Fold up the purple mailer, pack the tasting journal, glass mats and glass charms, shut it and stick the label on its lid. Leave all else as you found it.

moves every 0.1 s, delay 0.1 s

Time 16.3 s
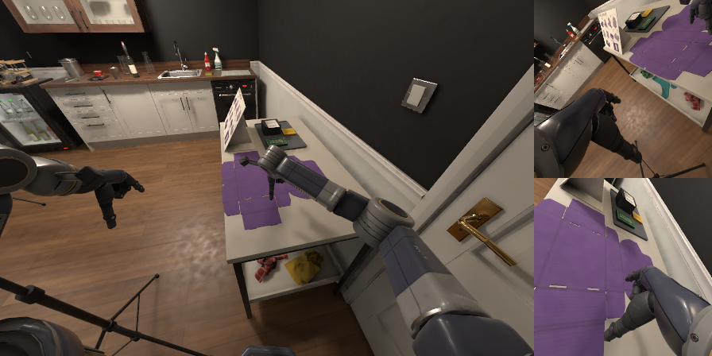C542 R511625378500600500528500596072t515488623i515606624m506544574r490540567l479539560e566586305 L412590325500600500493500400072t515512623i515394624m506457574r490460566l479461560e379589250 E503540

hold
R501499498
hold
R501500499 Lt500498500i500501500
R502516498 L509505505501505500500t500490502i500509502
R502537496 L521512514501513499500t500487501i500512501
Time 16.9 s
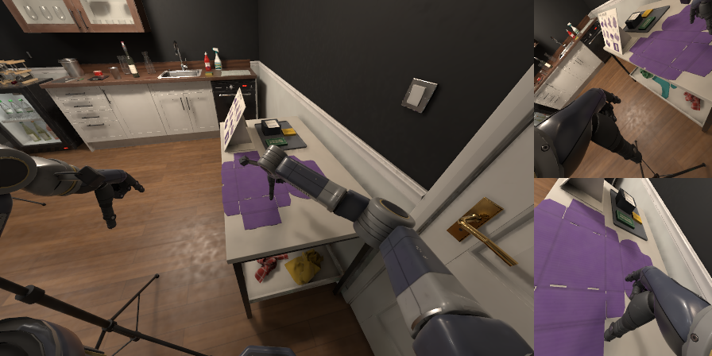C542 R512627378500600500528500596072t515488623i515606624m506544574r490540567l479539560e567587304 L413591326500600500490500400067t515509624i515398625m506457574r490460566l479461560e379590251 E503540

R502544496 L528517521501517499500t500487499i500515496
R502536498e499514495 L529518522502518499500t500489494i500512492
R501521498 L528517520502518499500t500489487i500512485
R501507498 L528517519502517499500t500490485i499504492
L529517520502517499500t500495491i500503493
